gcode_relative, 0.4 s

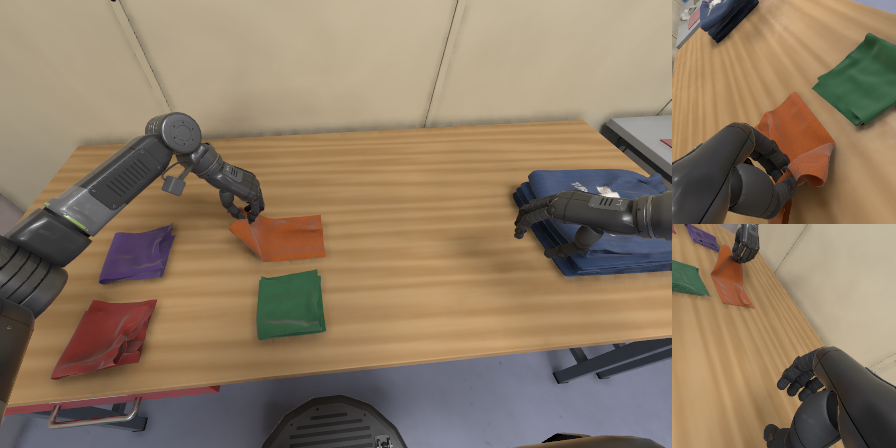R 349 -400 972, 14 12 -98, 75 64 18, 41, tips 14 19 124, 21 75 125, 4 75 126, -13 76 122, -28 78 109. L 532 157 893, 1 17 -99, 2 99 17, 0, tips 18 -44 122, 21 -59 126, 4 -57 125, -13 -52 122, -28 -54 110. Base. Head -6 49. Camera 85 -9 1388, 63 -7 -77, -10 -99 0

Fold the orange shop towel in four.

T1 G91 G1 X0.1 Y-0.3 Z-0.2 A0.0 B0.0 C0.0 S41.0
T2 G91 G1 X-1.3 Y-36.4 Z10.4 A6.7 B-0.2 C0.0 S0.0
